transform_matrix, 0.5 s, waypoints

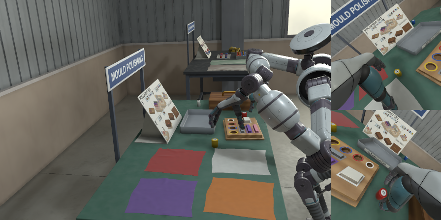R 514 106 59, 0 0 -100, 95 31 0, 54, tips 21 21 153, 30 95 155, 6 95 155. L 490 610 146, 0 0 -100, -100 0 0, 119, tips 21 14 152, 30 -130 154, 6 -130 154. Base. Camera 111 2077 733, 41 -85 -31, -91 -42 -6
right matrix: -0.312 0.950 0.002 0.514 0.950 0.312 -0.004 0.106 -0.004 0.001 -1.000 0.059; gripper: 0.054; thumb: 0.021 0.021 0.153; index: 0.030 0.095 0.155; middle: 0.006 0.095 0.155
left matrix: 0.000 -1.000 0.000 0.490 -1.000 0.000 0.000 0.610 0.000 0.000 -1.000 0.146; gripper: 0.119; thumb: 0.021 0.014 0.152; index: 0.030 -0.130 0.154; middle: 0.006 -0.130 0.154
base: 0.000 0.000 0.000

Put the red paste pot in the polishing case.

right matrix: -0.311 0.950 0.001 0.513 0.950 0.311 -0.004 0.107 -0.004 0.000 -1.000 0.041; thumb: 0.021 0.020 0.153; middle: 0.006 0.095 0.154
